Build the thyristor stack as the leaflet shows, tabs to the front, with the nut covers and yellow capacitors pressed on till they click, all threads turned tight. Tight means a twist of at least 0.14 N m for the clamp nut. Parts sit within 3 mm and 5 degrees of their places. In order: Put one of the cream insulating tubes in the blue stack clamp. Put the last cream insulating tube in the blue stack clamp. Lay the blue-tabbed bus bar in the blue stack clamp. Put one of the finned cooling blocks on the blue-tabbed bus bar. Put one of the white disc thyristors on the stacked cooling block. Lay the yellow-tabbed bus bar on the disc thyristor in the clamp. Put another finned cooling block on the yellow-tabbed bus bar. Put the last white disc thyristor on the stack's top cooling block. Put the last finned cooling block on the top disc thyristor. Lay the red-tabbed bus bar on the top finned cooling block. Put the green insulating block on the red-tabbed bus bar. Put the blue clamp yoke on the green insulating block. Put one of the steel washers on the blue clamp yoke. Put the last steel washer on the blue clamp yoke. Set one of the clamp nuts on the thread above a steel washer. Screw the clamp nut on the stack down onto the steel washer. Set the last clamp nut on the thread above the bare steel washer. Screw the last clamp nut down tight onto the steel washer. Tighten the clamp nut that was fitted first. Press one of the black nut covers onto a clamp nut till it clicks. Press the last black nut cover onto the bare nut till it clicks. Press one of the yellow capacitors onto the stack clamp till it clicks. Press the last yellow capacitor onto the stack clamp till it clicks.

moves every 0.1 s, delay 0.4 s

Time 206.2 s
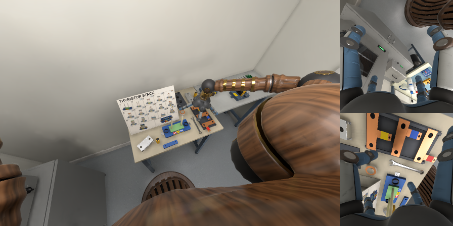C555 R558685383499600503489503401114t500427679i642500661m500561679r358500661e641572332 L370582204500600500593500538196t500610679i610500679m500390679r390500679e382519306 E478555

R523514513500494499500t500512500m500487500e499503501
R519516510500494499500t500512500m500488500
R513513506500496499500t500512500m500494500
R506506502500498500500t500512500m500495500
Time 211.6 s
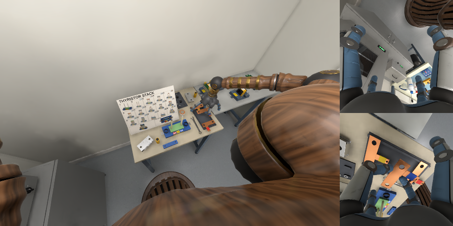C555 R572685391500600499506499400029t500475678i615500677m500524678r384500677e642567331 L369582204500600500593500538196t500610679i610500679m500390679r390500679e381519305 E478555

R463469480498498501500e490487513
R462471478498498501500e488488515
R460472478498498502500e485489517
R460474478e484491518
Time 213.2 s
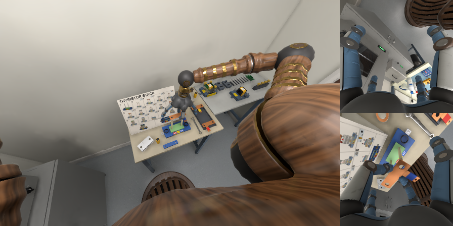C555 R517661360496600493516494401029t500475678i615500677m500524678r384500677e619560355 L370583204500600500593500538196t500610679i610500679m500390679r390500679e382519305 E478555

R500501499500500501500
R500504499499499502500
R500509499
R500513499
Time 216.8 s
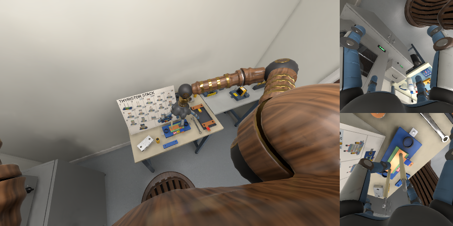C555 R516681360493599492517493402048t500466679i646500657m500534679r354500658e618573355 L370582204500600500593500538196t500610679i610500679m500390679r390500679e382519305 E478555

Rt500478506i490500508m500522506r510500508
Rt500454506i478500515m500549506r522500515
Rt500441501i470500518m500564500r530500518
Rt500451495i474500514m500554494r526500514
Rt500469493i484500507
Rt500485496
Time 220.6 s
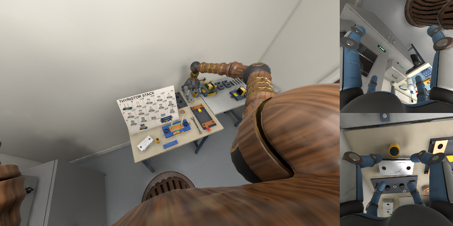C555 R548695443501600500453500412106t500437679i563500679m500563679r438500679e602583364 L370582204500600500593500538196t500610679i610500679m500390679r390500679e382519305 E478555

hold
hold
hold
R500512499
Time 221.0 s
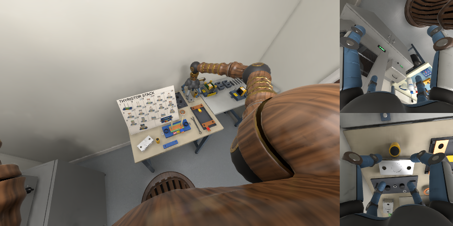C555 R548695443501600500453500412106t500437679i563500679m500563679r438500679e602583364 L370582204500600500593500538196t500610679i610500679m500390679r390500679e382519305 E478555

R500524498500500501500
R499523497
R500514499
R500506499
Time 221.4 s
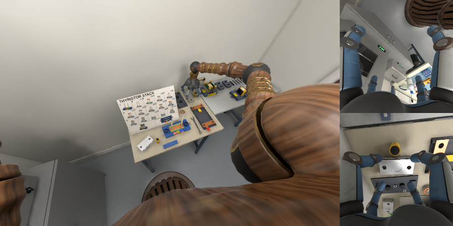C555 R548697444501600500453500412106t500437679i563500679m500563679r438500679e601584364 L370582204500600500593500538196t500610679i610500679m500390679r390500679e382519305 E478555

R501501498
hold
hold
hold
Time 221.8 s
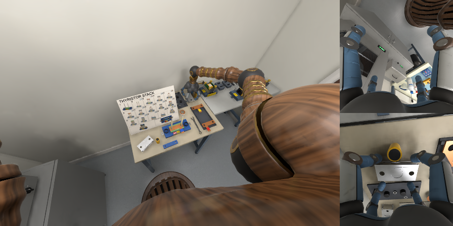C555 R548704443500600500453499412106t500437679i563500679m500563679r438500679e599590363 L370582204500600500593500538196t500610679i610500679m500390679r390500679e382519305 E478555

hold
hold
R500498499
hold
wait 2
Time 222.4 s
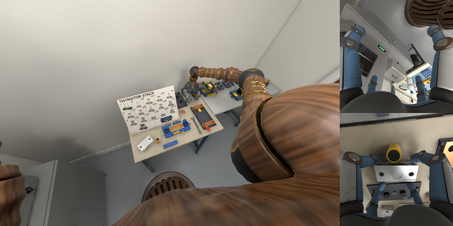C555 R548704443500600500453500412106t500437679i563500679m500563679r438500679e599590363 L370582204500600500593500538196t500610679i610500679m500390679r390500679e382519305 E478555

Rt500505500i494500500m500494500r506500500
Rt500511500i488500500m500489500r511500500
Rt500512500i487500500m500488500r512500500
Rt500512500i487500500m500487500r513500500
Rt500512500i487500500m500487500r501500500
Rt500502499i494501498m501495498r506500498
Rt500509496i484502494m502484494r518499494
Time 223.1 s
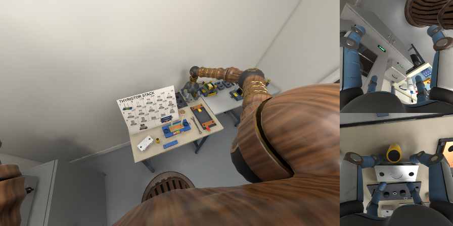C555 R548704443500600500453500412091t500444679i555500679m500556679r445500679e599590363 L370582204500600500593500538196t500610679i610500679m500390679r390500679e382519305 E478555

Rt500516493i475503489m503474489r531498489
R500490499t500519493i472503488m503471488r531497488e498493503
R500475499i473505488r527494489e502483503
R499460497500504500500i474507490m506476491r525491490e507477502
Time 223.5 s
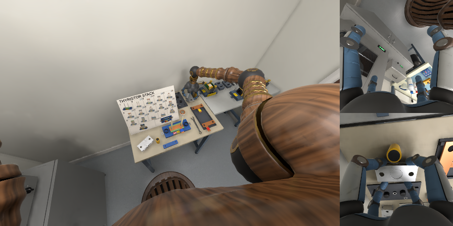C555 R548704443500600500453500412079t500451679i548498680m498550679r448501679e599590363 L370582204500600500593500538196t500610679i610500679m500390679r390500679e382519305 E478555

R496453491500511500500t500518493i475509490r525490490e511473500
R494453483500516500500m507477491r525489490
R491457477500518500500
R487463470499518500500i475510490m508477491r525487490
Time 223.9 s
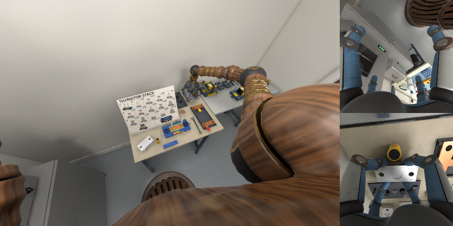C555 R548698443500600500452500412072t500453678i545495677m496545677r454505678e602583363 L370582203500600500593500538196t500610679i610500679m500390679r390500679e382519304 E478555

R485467466499518500500e511478495
R484471462499519500500i475511490m509477491r525486490e511479494
R483474460499519501500e509481495
R483477459499518501500i475512490m510477491r525484490
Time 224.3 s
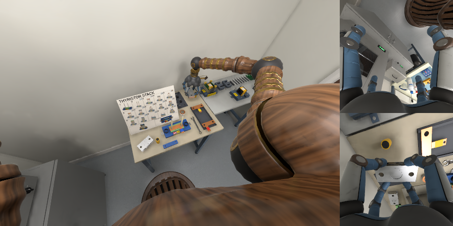C555 R545679436500600501433501426073t500453678i545496677m496545677r454505678e610571360 L370582203500600500593500538196t500610679i610500679m500390679r390500679e382519305 E478555

R482478459499518500500
R482480458499519500500i475513490m511477491r525483489
R481481457499519501500e503488497
R481482456499518501500i475514489m512477491r525482489
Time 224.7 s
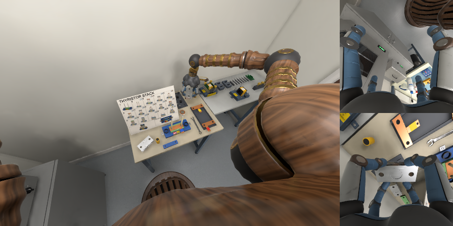C555 R539668420500600501415501448073t500453678i545496677m496545677r454504678e616562357 L370582204500600500593500538196t500610679i610500679m500390679r390500679e382519305 E478555

R482483457499518500500
R482484456499518500500i475515489m513477491r525481489
R481485456499519500500e495493503
R481487456499519501500e493493504
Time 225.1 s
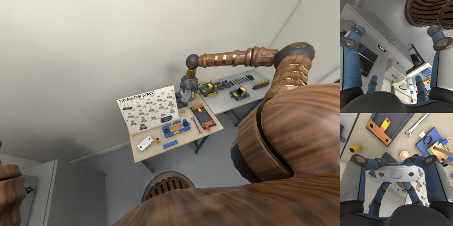C555 R531659402500600501404500474073t500452678i545496677m496545677r454504678e619555355 L370582204500600500593500538196t500610679i610500679m500390679r390500679e382519305 E478555

R480488456499518501500i474516489m515477491
R481491455499518500500
R481495455499518500500i475517489
R483503460499517501500
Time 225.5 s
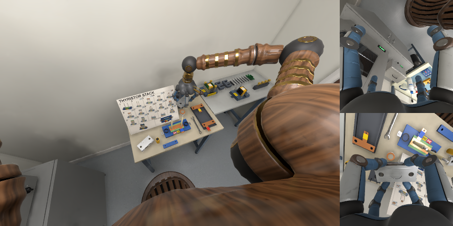C555 R523654384500600501400500502073t500452678i545496677m496545677r454504678e619552355 L370582204500600500593500538196t500610679i610500679m500390679r390500679e382519305 E478555

R488512471499514501500i475518489m516477491e490513508
R494513483499510500500e490510507
R497506492
R500501498m518477490r524481489
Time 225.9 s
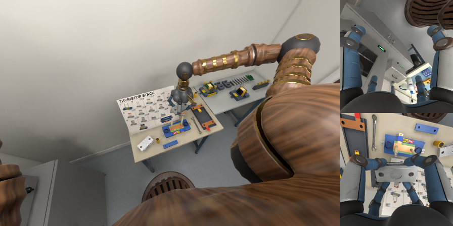C555 R515652365500600501404500529073t500453678i545497677m496545677r454504678e615553358 L370583204500600500593500538196t500610679i610500679m500390679r390500679e382519305 E478555

hold
hold
hold
R499501498
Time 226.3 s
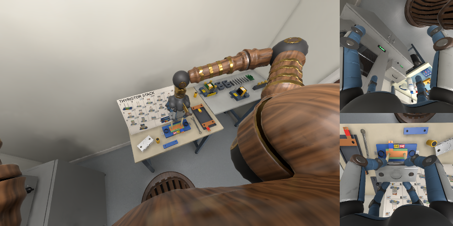C555 R513656359500600500408500540073t500453678i545497678m496545677r454504678e613556359 L370583204500600500593500538196t500610679i610500679m500390679r390500679e382519305 E478555

R499505498500501499500
R500509498
R500513498
R500515498
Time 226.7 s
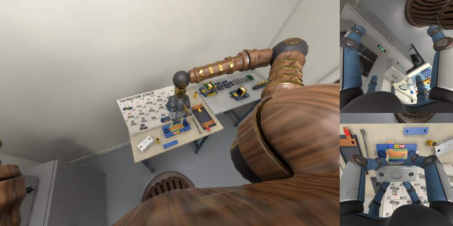C555 R513656359500600500408500540073t500453678i545497678m496545677r454504678e613556359 L370583204500600500593500538196t500610679i610500679m500390679r390500679e382519305 E478555

R500515499
R500517499
R500520498e496513502 Le502504503
R500523498e497516502
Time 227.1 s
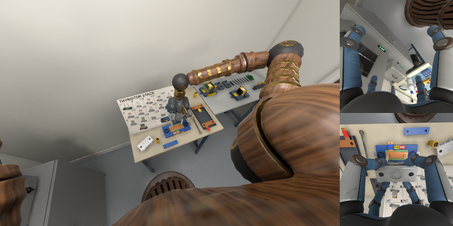C555 R513662358501600499409501541073t500453678i545497678m496545677r454504678e612561360 L370583204500600500593500538196t500610679i610500679m500390679r390500679e382519305 E478555

R501525499e495517502
R501527499e497519501
R500527499e496519501
R500526499e495518501
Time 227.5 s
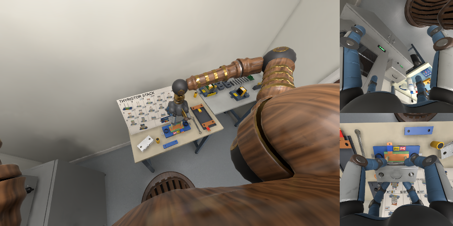C555 R513671358501600499409501541073t500453678i545497678m496545677r454504678e611567361 L370582204500600500593500538196t500610679i610500679m500390679r390500679e382519305 E478555

R500525499e495517501
R500520498e497515500
R500514499e497511500
R501506499e499505500
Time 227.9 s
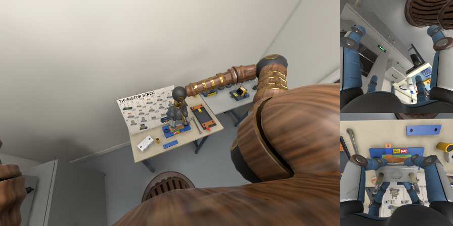C555 R513683358501600499409501541073t500453678i545497678m496545677r454504678e609575361 L370582204500600500593500538196t500610679i610500679m500390679r390500679e382519305 E478555

Rt499519492m519476490e498500501
hold
hold
R500499499t499514495i479510492m510480493r521489492
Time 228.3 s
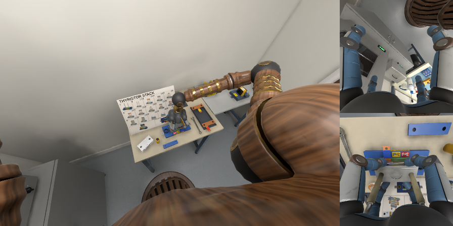C555 R513692358501600499409501541073t500453678i545497678m496545677r454504678e608580361 L370583204500600500593500538196t500610679i610500679m500390679r390500679e382519305 E478555

Rt500505498i493504498m504494498r507496498
R500499499t500499500i501500500m500501500r499500500
Rt500499500i501501500r499499500
Rt500498500i502501500m501502500r499499500
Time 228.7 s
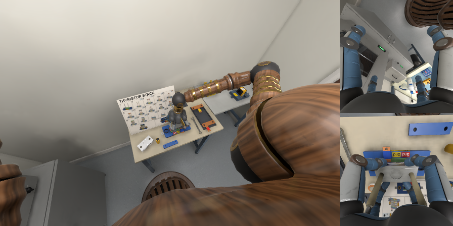C555 R513692358501600499409501541073t500453677i545497678m496546677r454504678e608580361 L370583204500600500593500538196t500610679i610500679m500390679r390500679e382519305 E478555

Rt500498500i502501500m501502500r498498500
Rt500494500i508501500m502507500r493498500
Rt500488501i513502501m502513501r487497501
Rt500484501i518503501m503517501r483497501
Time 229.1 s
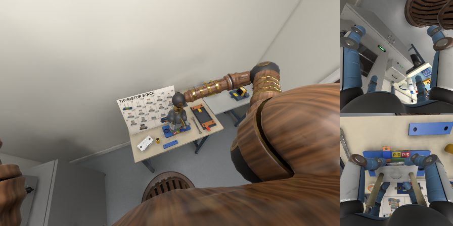C555 R513692358501600499409501541077t500451678i547496678m496547678r452505678e608580361 L370583204500600500593500538196t500610679i610500679m500390679r390500679e382519305 E478555

Rt500487501i515502501m502515501r486498501
Rr491499500
hold
hold
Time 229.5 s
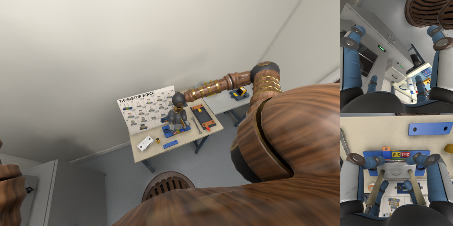C555 R513692359501600499409501541095t500441678i556498678m498557678r443502679e608580361 L370583204500600500593500538196t500610679i610500679m500390679r390500679e382519305 E478555

hold
Ri501501500
hold
hold
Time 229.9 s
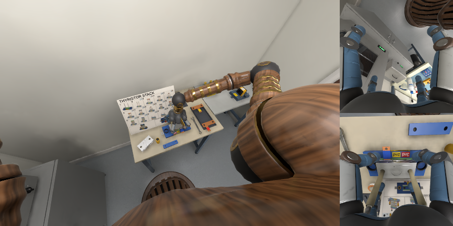C555 R513692359501600499409501541117t500432679i569500679m499568679r431501679e608580361 L370583204500600500593500538196t500610679i610500679m500390679r390500679e382519305 E478555

R501482499500500501500t500506500i494500500m501494500r506499500
R503463499t500511500i488500500m501489500r511499500
R509453500500500501500t500512500i488500500m500488500r512500500e515465495
R516450502499500502500t500512500i488500500m500488500r512500500
R525452505t500512500i488500500m500488500r512500500
R535459508499500502500t500512500i487500500m500488500r512500500
R543471513t500501499i498500499m500498499r502500499
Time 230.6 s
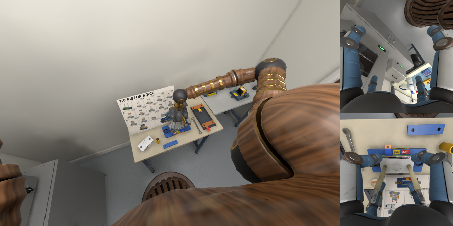C555 R515679359499600500409500541098t500441679i559500679m500559679r440500679e612571359 L370583204500600500593500538196t500610679i610500679m500390679r390500679e382519305 E478555

R548482517499500502500t500507498i490500497m500490497r510500497e537478463
R549496523t500503500i497500500m500497500r503500500e532487466
R546509527499500501500i497500501m500497501r503500501e524500473
R538521530499500501500t500501501i499500501m500499501r502500501e516511483
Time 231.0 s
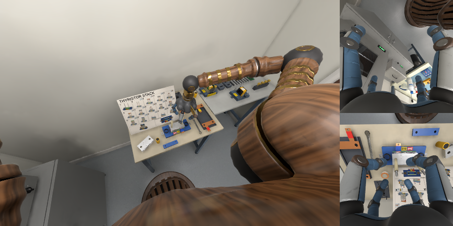C555 R528662363497600499409497541073t500454679i547500679m500547679r453500679e628557348 L370583204500600500593500538196t500610679i610500679m500390679r390500679e382519305 E478555

R529529533500500502500t500507498i490500497m500490497r510500497
R515535534500500501500t500501500i498500500m500498500r502500500
R500537533500500501500t500505498i493500498m500494498r506500498
R481534530t500497501i504500502m500504502r496500502e475529528
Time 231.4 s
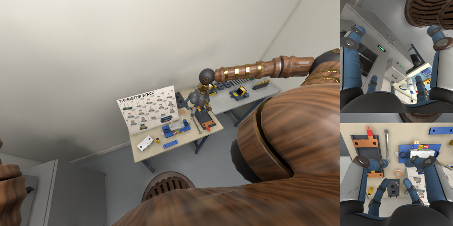C555 R547665375494600497409495540066t500457679i543500679m500543679r456500679e639556335 L369583204500600500593500538196t500610679i610500679m500390679r390500679e382520306 E478555

R467530527501500501500r497500501e469528532
R457528522501500501500e465526533
R456526518501500502500
R464524512
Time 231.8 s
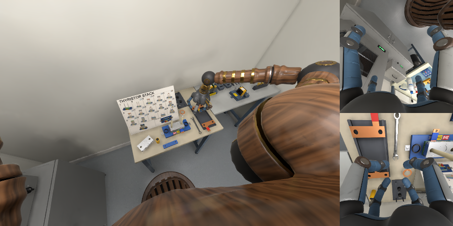C555 R548681389491600496409494540057t500461677i537500677m500538677r462500677e634568340 L369583204500600500593500538196t500610679i610500679m500390679r390500679e381520306 E478555

R475523506501500501500
R487514502
hold
hold
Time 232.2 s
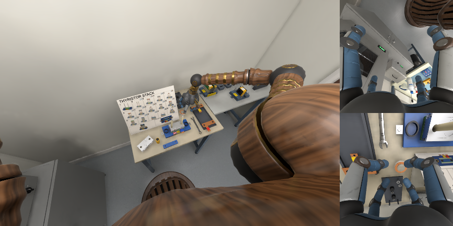C555 R532692398489599495409492540063t500458679i542500679m500542679r459500679e622579351 L370583204500600500593500538196t500610679i610500679m500390679r390500679e382519305 E478555

R499498499500500500500
hold
R499499499
R500502499
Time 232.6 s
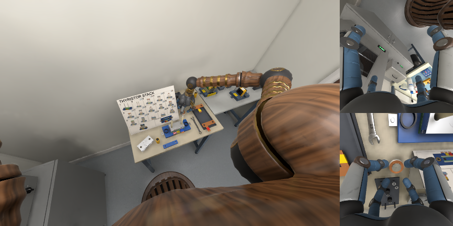C555 R529696399489599496409491540064t500458679i542500679m500542679r458500679e619582353 L370583204500600500593500538196t500610679i610500679m500390679r390500679e382519305 E478555

R500512499
R500522499e493513502
R500521499e493512502
R501515499e495510501
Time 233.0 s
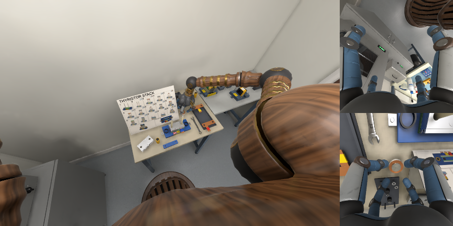C555 R529697399489599495409492540064t500458679i542500679m500542679r458500679e618583353 L370583204500600500593500538196t500610679i610500679m500390679r390500679e382519305 E478555

R500507499e497506501
Re498502501
hold
hold
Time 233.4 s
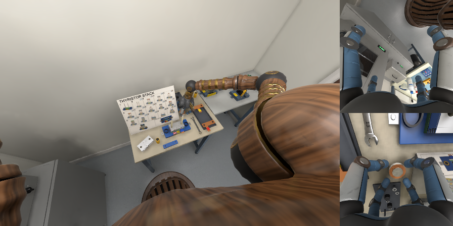C555 R529705399489599495409492540064t500458679i542500679m500542679r458500679e616588353 L370583204500600500593500538196t500610679i610500679m500390679r390500679e382519305 E478555

Rt500502500i497500500m500497500r502500500
Rt500504501i494500500m500495500r504500501
Rt500504501m500494500
Rt500505500i494500500m500494500r505500500
Rt500507500i494500500m500494500r506500500
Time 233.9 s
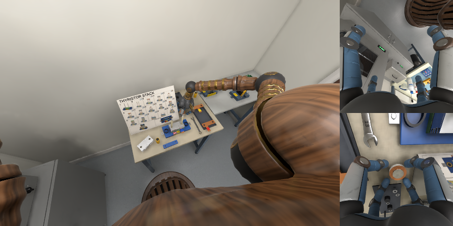C555 R529706399489599495409492540064t500458679i542500679m500542679r459500678e616588354 L370583204500600500593500538196t500610679i610500679m500390679r390500679e382519305 E478555

Rt500506499i499500499m500499499r506500499
Rt500506499m500501499r506500499
Rt500506500r506500500
Rt500502499i496500499m500496499r503500499
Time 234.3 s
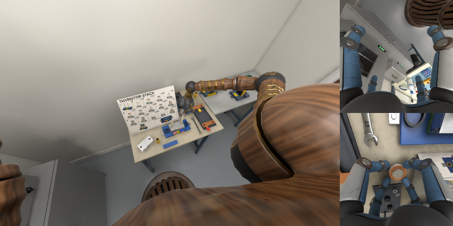C555 R529706399489599495409492540053t500464679i536500680m500536679r463500679e616588354 L370583204500600500593500538196t500610679i610500679m500390679r390500679e382519305 E478555

Rt500507496i487500495m500486495r511499495
Rt500512493i479500491m500478491r519499490
Rt500514493i478501490m500477490r521499489
R500497499m500479490
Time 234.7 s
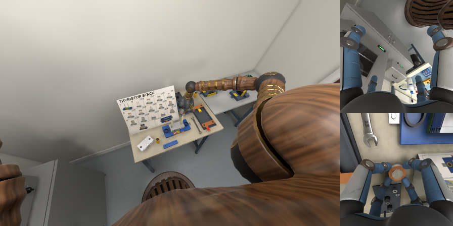C555 R529706399489599496409491540046t500469679i535500679m500536679r469501679e616588354 L370583204500600500593500538196t500610679i610500679m500390679r390500679e382519305 E478555

R500485498500504500500
R499472498500509500500
R499465497500513499500e506481500
R499463495500516499500e505478501
R497462493500518499500
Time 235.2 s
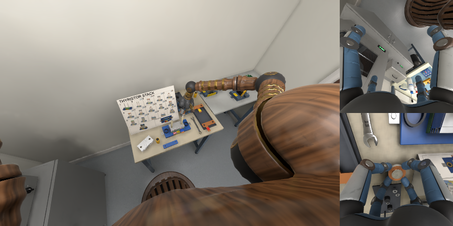C555 R529705399489599495409492541043t500470678i533500678m499533678r470500678e617587353 L370582204500600500593500538196t500610679i610500679m500390679r390500679e382519305 E478555

R496463491500518499500
R496464489500517499500
R496465486499517499500
R493466484499518500500e502483500
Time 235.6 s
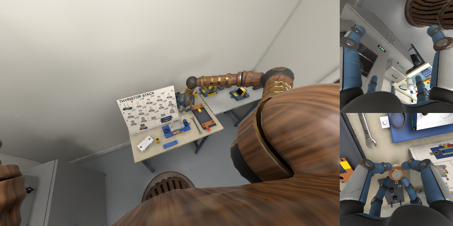C555 R528690398489599498420492559043t500470678i533500678m499533678r470500678e621578352 L370583204500600500593500538196t500610679i610500679m500390679r390500679e382519305 E478555

R492467482500518500500
R492469479500518500500
R491470477500518500500
R490473475500517500500
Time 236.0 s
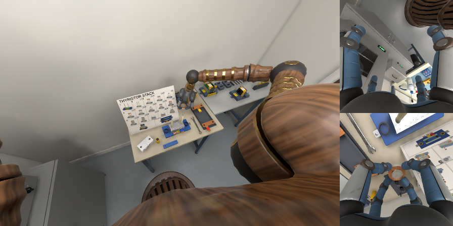C555 R527675393490600501438493579043t500470678i533500678m499533678r470500678e624570351 L370582204500600500593500538196t500610679i610500679m500390679r390500679e382519305 E478555

R490475474500517500500e497489503
R489476473500518500500e497489503
R488478471500518500500e494491505
R488481469500518501500e493494505
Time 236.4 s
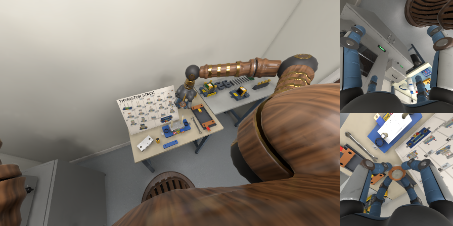C555 R523661384491600504462493592043t500470678i533500678m499533678r470500678e626564350 L370582204500600500593500538196t500610679i610500679m500390679r390500679e382519305 E478555

R487484468500518501500
R488493468500517501500
R488505470500517501500
R492520479500515501500
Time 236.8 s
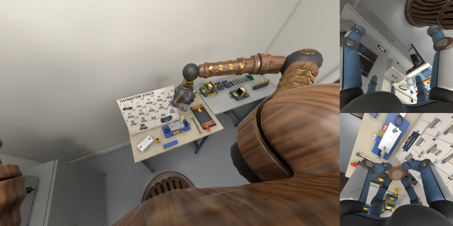C555 R518652372493599507488492599043t500470678i533500678m499533678r470500678e624560351 L370583204500600500593500538196t500610679i610500679m500390679r390500679e382519305 E478555

R496533490500512501500e492527505
R499544496500507501500e494530502
R501549498e494531500
R501550498500500500500i479500490m501479490
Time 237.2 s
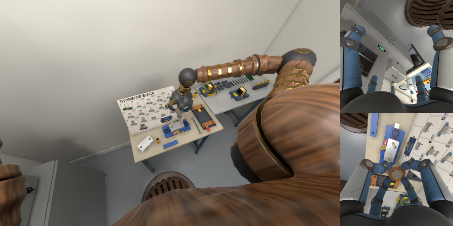C555 R513652360493599510515491599043t500470678i533500678m499533678r470500678e620566354 L370583204500600500593500538196t500610679i610500679m500390679r390500679e382520306 E478555

R501549498
R500541499e495527498
R501531499e496519498
R500516498e498510499
